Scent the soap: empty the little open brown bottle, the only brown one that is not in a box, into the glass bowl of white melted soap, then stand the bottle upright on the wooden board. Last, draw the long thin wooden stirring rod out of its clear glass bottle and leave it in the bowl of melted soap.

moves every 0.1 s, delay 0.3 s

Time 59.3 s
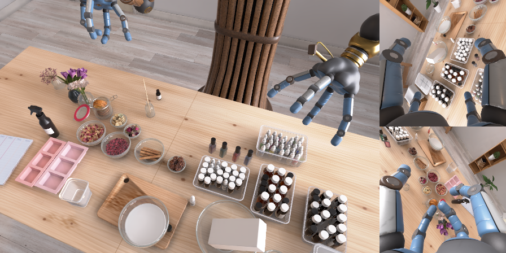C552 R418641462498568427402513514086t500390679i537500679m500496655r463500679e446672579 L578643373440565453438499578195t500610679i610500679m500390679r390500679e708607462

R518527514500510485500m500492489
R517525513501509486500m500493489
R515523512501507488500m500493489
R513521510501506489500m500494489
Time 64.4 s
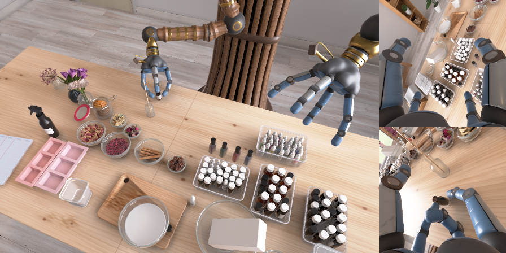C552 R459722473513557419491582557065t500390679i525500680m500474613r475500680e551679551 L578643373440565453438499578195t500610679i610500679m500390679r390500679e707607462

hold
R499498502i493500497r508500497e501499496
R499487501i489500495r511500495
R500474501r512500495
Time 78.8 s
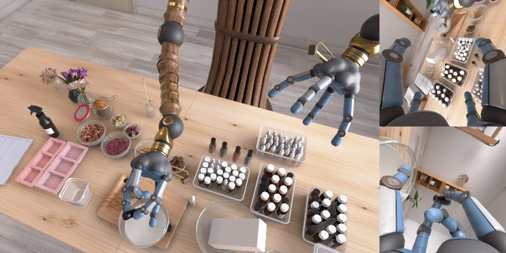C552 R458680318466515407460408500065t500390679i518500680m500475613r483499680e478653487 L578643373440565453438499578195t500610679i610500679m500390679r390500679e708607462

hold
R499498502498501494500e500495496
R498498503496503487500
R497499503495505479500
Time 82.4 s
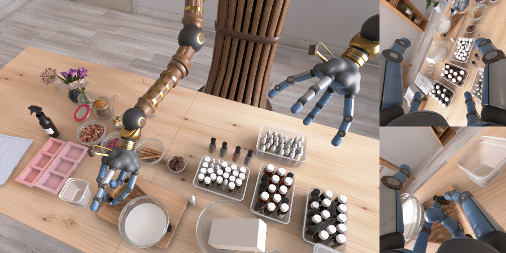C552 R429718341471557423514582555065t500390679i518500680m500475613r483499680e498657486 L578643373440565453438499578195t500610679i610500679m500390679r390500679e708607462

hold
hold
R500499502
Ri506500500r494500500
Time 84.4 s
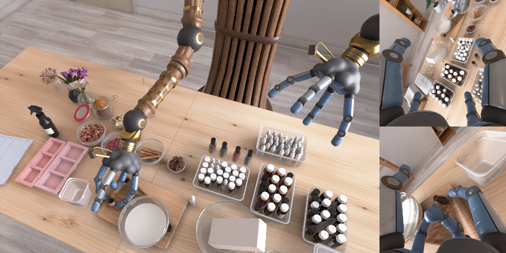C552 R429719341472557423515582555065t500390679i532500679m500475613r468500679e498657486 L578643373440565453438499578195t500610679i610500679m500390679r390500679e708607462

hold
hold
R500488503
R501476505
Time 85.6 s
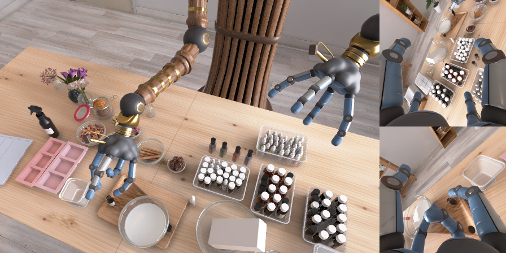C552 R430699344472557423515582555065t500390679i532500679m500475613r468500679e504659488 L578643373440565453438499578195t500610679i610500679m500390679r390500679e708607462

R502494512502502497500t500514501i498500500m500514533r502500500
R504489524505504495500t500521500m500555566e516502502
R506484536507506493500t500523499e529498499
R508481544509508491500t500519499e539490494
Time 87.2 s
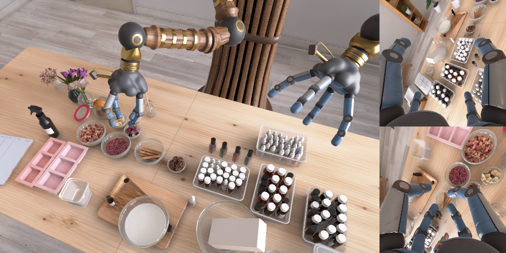C552 R441677402481591462562541567059t500451679i530500679m500530679r470500679e539644481 L578643373440565453438499578195t500610679i610500679m500390679r390500679e708607462

R508483549513508490500t500507496i486500494m500487494r514500494e507444479
R508485548512508491500t500505500i500499500m500501500r499500500e503456485
R507490547510506493500t500507498i495500497m500495497r506500497e503464490
R507496545507504494500t500510496i489500494m500488494r511500494e505472494
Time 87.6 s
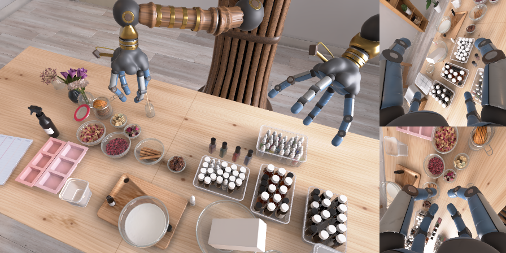C552 R446669426494598480576517563044t500465678i528500678m500528678r472500678e549613468 L578644373440565453438499578195t500610679i610500679m500390679r390500679e708607462

R506501535505502497500t500500501i505500502m500505502r495500502e503485498
R504505524503501499500t500500501i502500501m500502501r498500501e504500502
R502504513t500495503i511500505m500511505r489500505
Rm500506503
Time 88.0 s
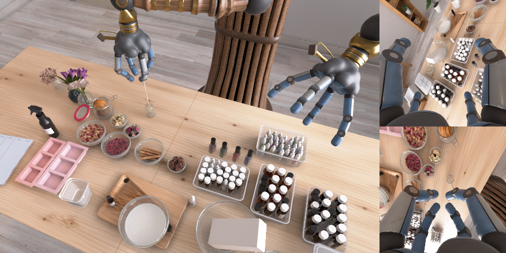C552 R449666444501600491582504558027t500473676i520500674m500520674r480500674e550603465 L578643373440565453438499578195t500610679i610500679m500390679r390500679e708607462

hold
Rt500499501
R499501502t500501501i498500501m500497500r502500501
R499511502t500507501i492500501m500495500r508500501
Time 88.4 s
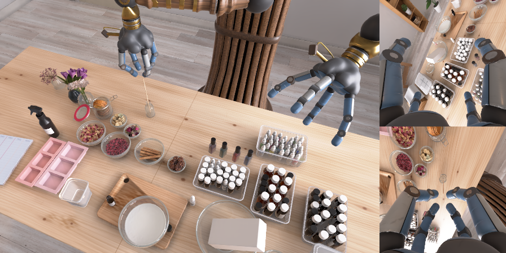C552 R451667450502600493582502557037t500471678i527500678m500527678r473500678e552603466 L578643373440565453438499578195t500610679i610500679m500390679r390500679e708607462

R499522502t500511500i490500500m500495500r510500500
R500528502t500506500i494500500m500495500r507500500
R500528501500500499500t500505499i496500499m500494499r504500499
R500522501t500502499i497500499m500498499r503500499
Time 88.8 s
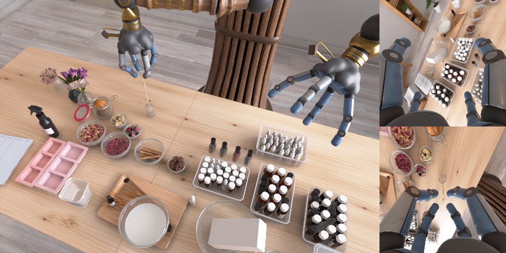C552 R450671450502600493582502557032t500474679i525500680m500526679r475500680e552605467 L578643373440565453438499578195t500610679i610500679m500390679r390500679e708607462

R500514501t500505498i493500497m500495497r507500497
R500506501t500501500i499500499m500499500r502500499
Rt500502499i496500498m500495499r504500498
Rt500498501i503500501m500500501r497500501
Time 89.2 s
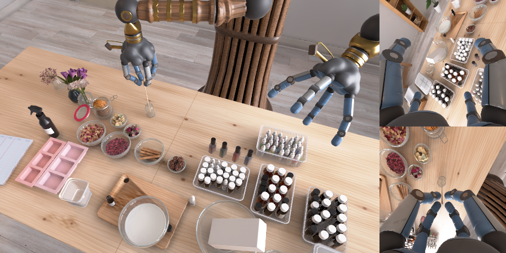C552 R451682450503600494582501557020t500481678i519500679m500521678r481500679e551610468 L578643373440565453438499578195t500610679i610500679m500390679r390500679e708607462

Rm500500501
Rt500501501i501500501m500500501r500500501
Rt500504500i497500501m500497501r503500501
Rt500505500m500496500
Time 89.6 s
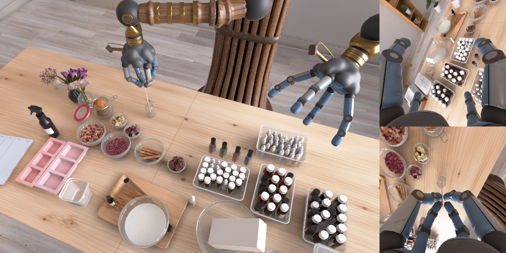C552 R451682450503600494582501557015t500483678i516500677m500518678r484500677e551610468 L578643373440565453438499578195t500610679i610500679m500390679r390500679e708607462

Rt500505500i496500500m500495500r505500500
Rt500505500i495500500m500495500r505500500
Rt500505500i495500500m500495500r505500500
Rt500505500i495500500m500494500r506500500
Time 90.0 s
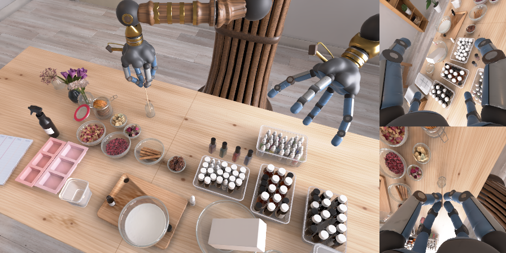C552 R451682450503600494582501557012t500485679i516500679m500516679r485500679e551610468 L578643373440565453438499578195t500610679i610500679m500390679r390500679e708607462

Rt500505499i493500499m500493499r507500499
Rt500503498i495500497m500495497r505500497
Rt500506497i491500495m500491495r508500495
Rt500508495i489500493m500489493r510500493
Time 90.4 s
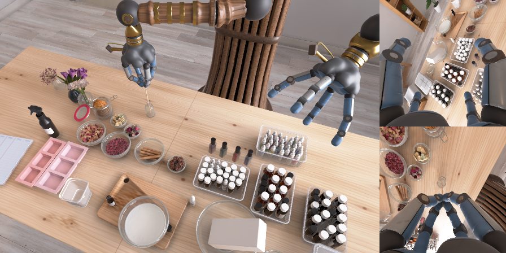C552 R451682450503600494582501557002t500490680i513501680m500512681r490500680e551610468 L578643373440565453438499578195t500610679i610500679m500390679r390500679e708607462

Rt500507496i490500494
Rr509500495
R499498502
R499488502i490500495
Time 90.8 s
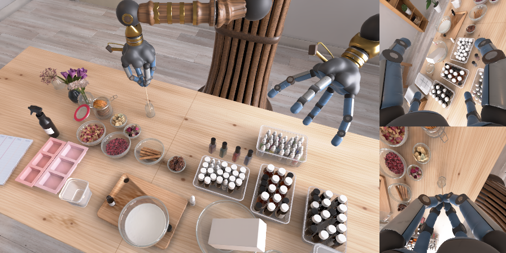C552 R451682450503600494582501557000t500492679i510500679m500510679r492500679e551610468 L578643373440565453438499578195t500610679i610500679m500390679r390500679e708607462

R499476503
R498466504
R498460504
R499457502
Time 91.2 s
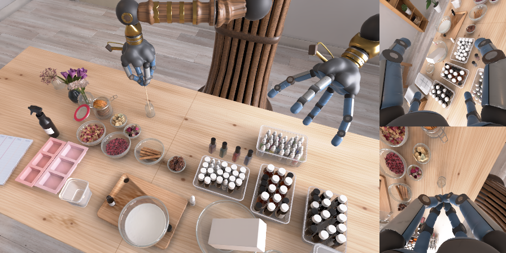C552 R451680450503600494582501557000t500492679i510500679m499510679r492500679e551610468 L578643373440565453438499578195t500610679i610500679m500390679r390500679e708607462

R499457499499500500500e498474493
R501464487495499501500
R504474474491498501500
R507489465487497501500
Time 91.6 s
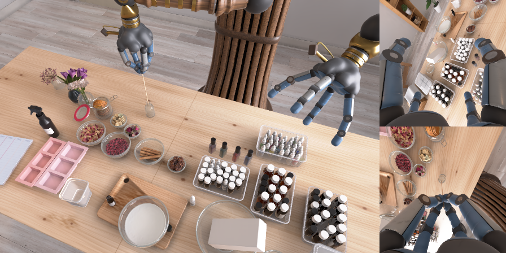C552 R450661451503600493582502557000t500492679i510500679m499510679r492500679e551598465 L578643373440565453438499578195t500610679i610500679m500390679r390500679e708607462

R507501461483497502500
R507508459482498502500
R507510459481498502500
R507512458481497502500
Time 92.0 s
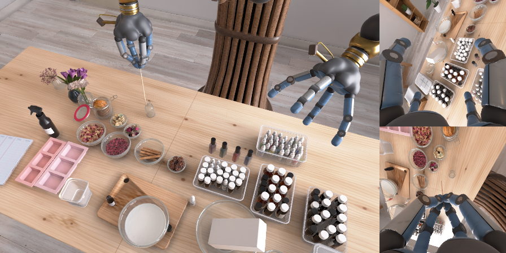C552 R452653440502598481581510558000t500492679i510500679m499510679r492500679e553593465 L578643373440565453438499578195t500610679i610500679m500390679r390500679e708607462

R507514457481497503500
R506516456481498503500
R505517456481498502500
R505518455481498502500
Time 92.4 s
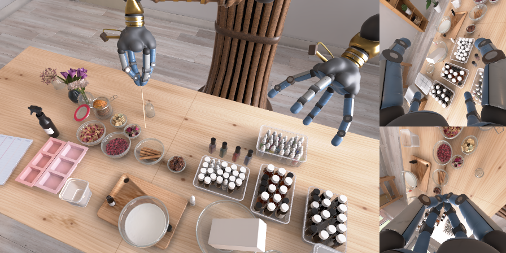C552 R455656421500590456578527557000t500492679i510500679m499510679r492500679e557595467 L578643373440565453438499578195t500610679i610500679m500390679r390500679e708607462

R504520455481498503500
R504521455481498503500
R504521455482498502500
R504521456485498502500
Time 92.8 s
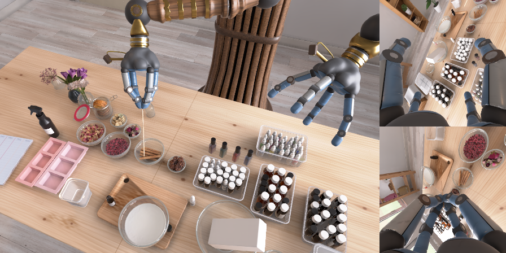C552 R458663399500575434574544550000t500492679i510500679m499510679r492500679e559601469 L578643373440565453438499578195t500610679i610500679m500390679r390500679e708607462

R503520458488499501500i490500494m501490494r508501495
R503518460492500501500
R504516463
R503512471
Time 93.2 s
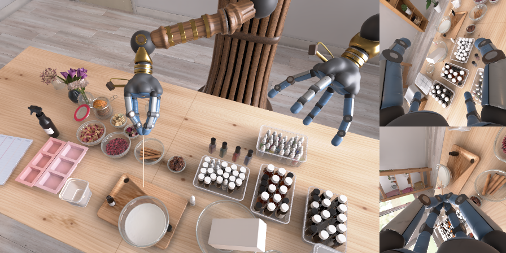C552 R460672378500558418571557541000t500492679i510500679m499510679r492500679e555611470 L578643373440565453438499578195t500610679i610500679m500390679r390500679e708607462

R502507481
R501504492499500500500
hold
hold
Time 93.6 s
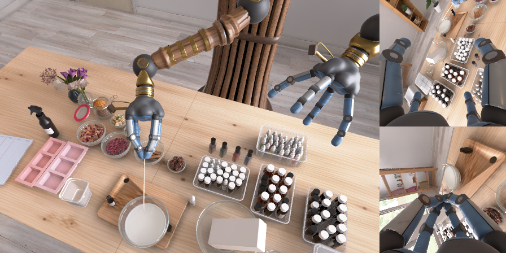C552 R461678362500552415570560537000t500492679i510500679m499510679r492500678e550614469 L578643373440565453438499578195t500610679i610500679m500390679r390500679e708607462

hold
hold
hold
R499509497
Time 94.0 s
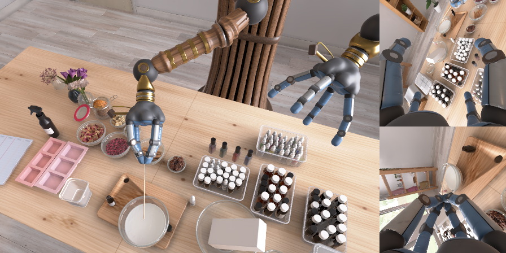C552 R462679359500552414570561537000t500492679i510500679m499510679r492500678e549614468 L578643373440565453438499578195t500610679i610500679m500390679r390500679e708607462

R499519492499501500500
R498527489
R499529488
R499529489
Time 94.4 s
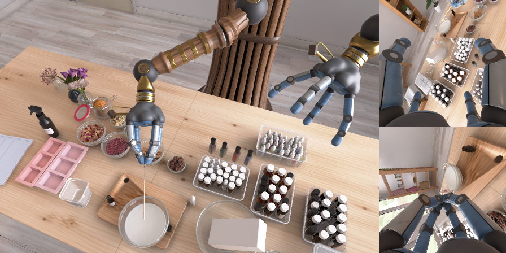C552 R461682358500552414570561537000t500492679i510500679m499510679r492500678e547617468 L578643373440565453438499578195t500610679i610500679m500390679r390500679e708607462

R499526491500501500500
R500519495
R500512499
R500505500
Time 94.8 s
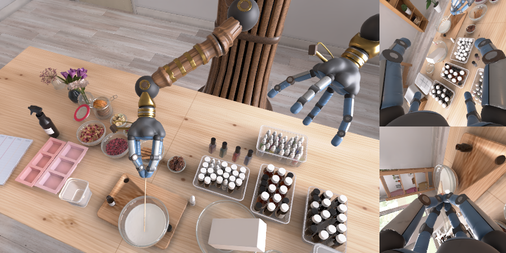C552 R461694353500551414571561536000t500492679i510500679m499510679r492500678e542621468 L578643373440565453438499578195t500610679i610500679m500390679r390500679e708607462

hold
hold
hold
Rt500503498i495500497m501495497r504500498
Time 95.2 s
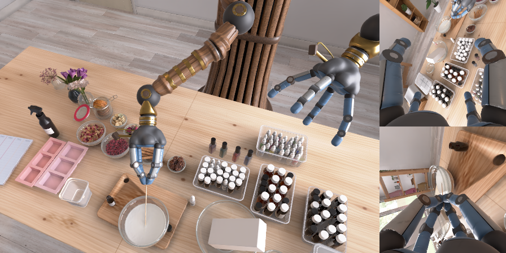C552 R461700351499551414571561536000t500492679i510500679m499510679r492500678e539624469 L578643373440565453438499578195t500610679i610500679m500390679r390500679e708607462

Rt500499500i499500500m500499500r501500500
Ri501500500m500501500r499500500
Rt500499500i501500500m500502500r498500500
Rt500498499i502500499m500502499r498500499
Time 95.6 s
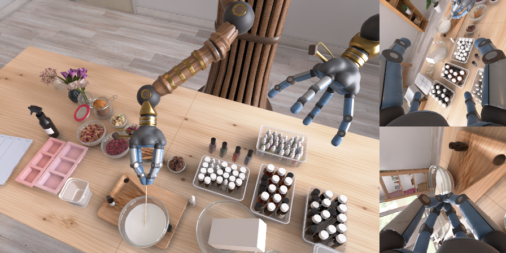C552 R461700351499551414571561536000t500492679i510500679m500510679r492500679e540624469 L578643373440565453438499578195t500610679i610500679m500390679r390500679e708607462

Rt500497500i503500500m500503500r497500500
Rt500491500i508500500m500508500r492500500
Rt500489500i510500500m500510500r489500500
hold
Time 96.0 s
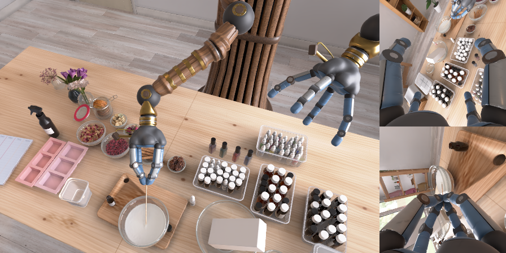C552 R461700351499551414571561536004t500489679i512500679m500512679r489500679e540624469 L578643373440565453438499578195t500610679i610500679m500390679r390500679e708607462

hold
hold
hold
R500496506r499500500
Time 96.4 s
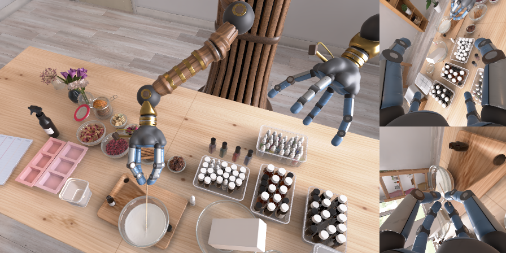C552 R461700351499551414571561536022t500479679i521500679m500521679r480500678e540624469 L578643373440565453438499578195t500610679i610500679m500390679r390500679e708607462

R500491515
R500485523
R500480528
R500473528
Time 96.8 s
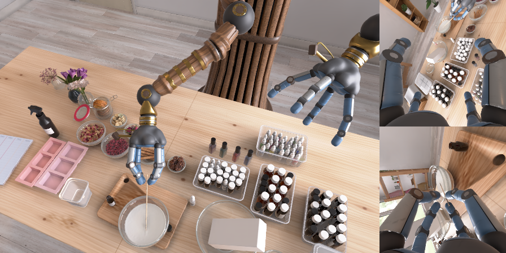C552 R461699352499551414571561536026t500478679i523500679m500523679r478500679e542624469 L578643373440565453438499578195t500610679i610500679m500390679r390500679e708607462

R499464525
R499457520e514483500
R499455517
R498461514
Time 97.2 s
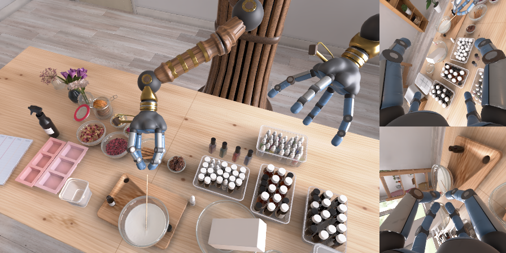C552 R461691362499551414571561535026t500478679i523500679m500523679r477500679e548621471 L578643373440565453438499578195t500610679i610500679m500390679r390500679e708607462

R499471510
R499482506
R499492503
hold
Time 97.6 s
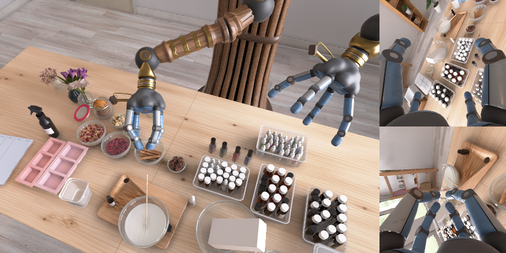C552 R461672370499551414571561535026t500478679i523500679m500523679r477500679e556612471 L578643373440565453438499578195t500610679i610500679m500390679r390500679e708607462

hold
hold
hold
hold
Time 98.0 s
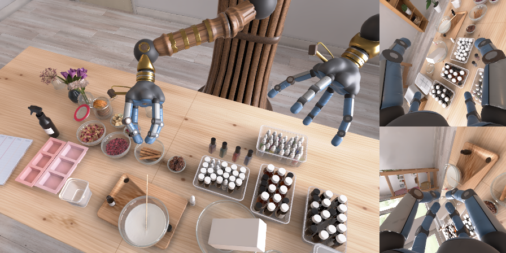C552 R461669371499551414571561536026t500478679i523500679m500523679r477500679e556611471 L578643373440565453438499578195t500610679i610500679m500390679r390500679e708607462

hold
hold
hold
hold
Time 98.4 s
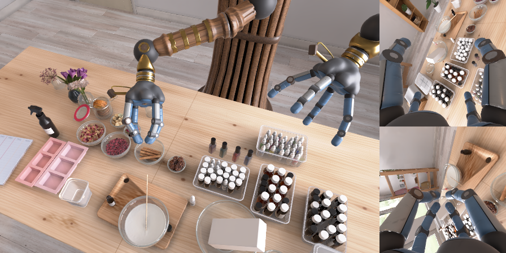C552 R461669371499551414571561536026t500478679i523500679m500523679r477500679e556611471 L578643373440565453438499578195t500610679i610500679m500390679r390500679e708607462

hold
hold
hold
hold
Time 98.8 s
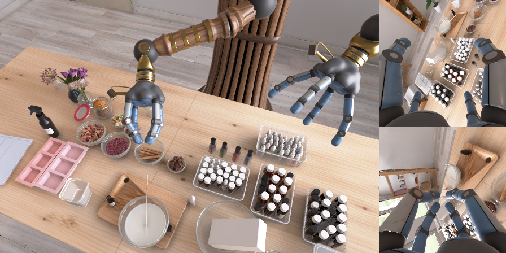C552 R461669371499551414571561536026t500478679i523500679m500523679r477500679e556611471 L578643373440565453438499578195t500610679i610500679m500390679r390500679e708607462

hold
hold
hold
hold
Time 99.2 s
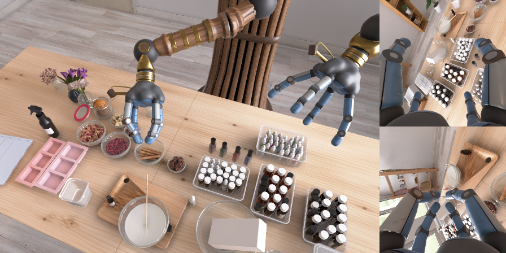C552 R461669371499551414571561536026t500478679i523500679m500523679r477500679e556611471 L578643373440565453438499578195t500610679i610500679m500390679r390500679e708607462

hold
hold
hold
hold
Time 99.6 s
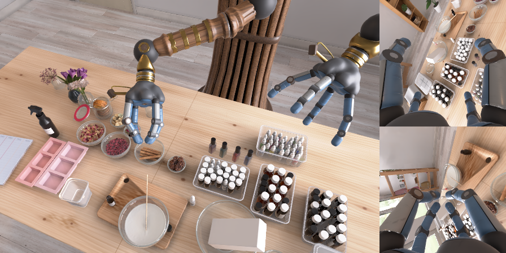C552 R461669371499551414571561536026t500478679i523500679m500523679r477500679e556611471 L578643373440565453438499578195t500610679i610500679m500390679r390500679e708607462

hold
hold
hold
hold
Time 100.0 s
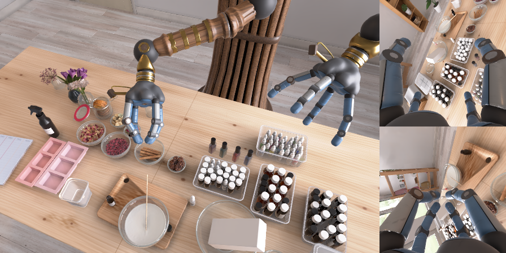C552 R461669371499551414571561536026t500478679i523500679m500523679r477500679e556611471 L578643373440565453438499578195t500610679i610500679m500390679r390500679e708607462

hold
hold
hold
hold
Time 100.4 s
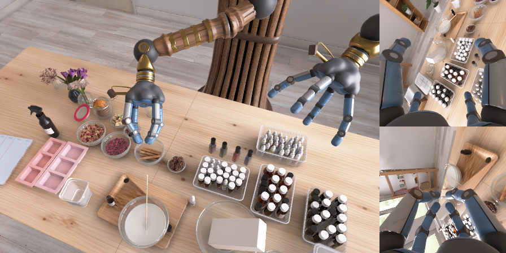C552 R461669371499551414571561536026t500478679i523500679m500523679r477500679e556611471 L578643373440565453438499578195t500610679i610500679m500390679r390500679e708607462

hold
hold
hold
hold
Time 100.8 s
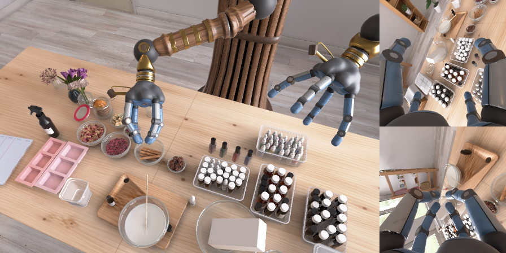C552 R461669371499551414571561536026t500478679i523500679m500523679r477500679e556611471 L578643373440565453438499578195t500610679i610500679m500390679r390500679e708607462

hold
hold
hold
hold
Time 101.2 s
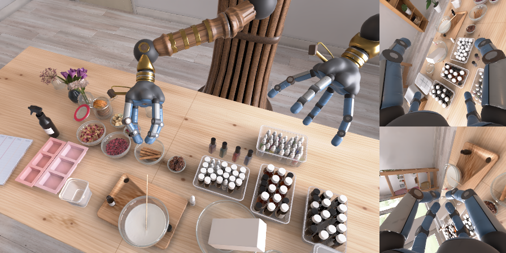C552 R461669371499551414571561536026t500478679i523500679m500523679r477500679e556611471 L578643373440565453438499578195t500610679i610500679m500390679r390500679e708607462

hold
